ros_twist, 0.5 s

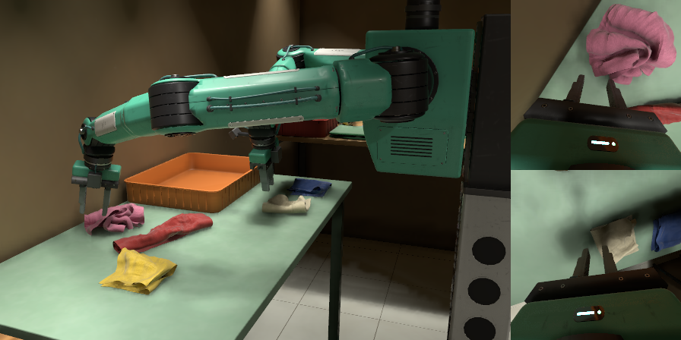R 439 -60 96, 0 -25 -97, -1 -97 25, 24. L 808 226 70, 21 0 -98, -85 -50 -18, 44. Base. Camera -22 1191 489, 36 -90 -26, -93 -37 -1

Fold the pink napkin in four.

right_twist: {linear: {x: 0.000, y: 0.000, z: 0.000}, angular: {x: 0.00, y: 0.00, z: 0.00}}
right_gripper: {position: 0.024}
left_twist: {linear: {x: 0.007, y: -0.002, z: -0.024}, angular: {x: 0.11, y: 0.18, z: -0.63}}
left_gripper: {position: 0.044}
cmd_vel: {linear: {x: 0.000, y: 0.000}, angular: {z: 0.000}}
